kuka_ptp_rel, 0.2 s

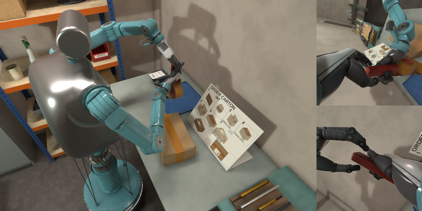R joints 29 23 -46 104 98 31 29, 547 -57 1185, 45 76 47, 83 -55 8, 0, tips 65 96 78, 22 40 75, 4 42 69. L joints 100 9 -76 84 84 -60 -37, 515 -105 1222, 56 -8 -82, 21 98 5, 44, tips 15 -18 124, 21 -76 125, 4 -76 126. Torso joints 383. Base. Camera -110 -788 1795, 43 58 -70, 79 -61 -2

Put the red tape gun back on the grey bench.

R: PTP_REL {A1 0.03, A2 -0.01, A3 0.00, A4 -0.08, A5 -0.03, A6 -0.01, A7 0.06}
L: PTP_REL {A1 -0.02, A2 -0.03, A3 0.00, A4 -0.10, A5 0.03, A6 0.01, A7 -0.08}
L: GRIP(37.5)
L: SET_thumb({thumb_x -0.2, thumb_y -4.1, thumb_z 0.0})
L: SET_index({index_x 0.0, index_y 4.2, index_z -0.3})
L: SET_middle({middle_x 0.0, middle_y 4.5, middle_z 0.0})
